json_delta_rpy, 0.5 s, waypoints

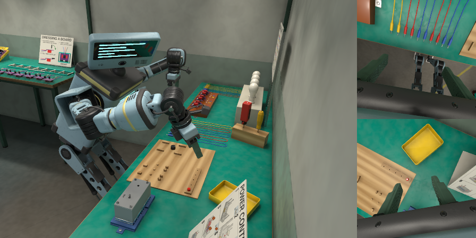R 649 -421 252, 33 27 -91, 63 -78 0, 60. L 364 208 211, 1 0 -100, 0 -100 0, 110. Base. Camera 806 -1174 732, -25 87 -43, 95 30 4

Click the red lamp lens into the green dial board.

{"right": {"position": {"x": -8.6, "y": 22.7, "z": -65.3}, "rotation": {"roll": -6.6, "pitch": 6.9, "yaw": 1.4}, "grip": 0.34}, "left": {"position": {"x": -0.1, "y": 0.0, "z": 0.1}}, "base": {"forward": 0.0, "left": -0.1, "turn_left": 0.0}}
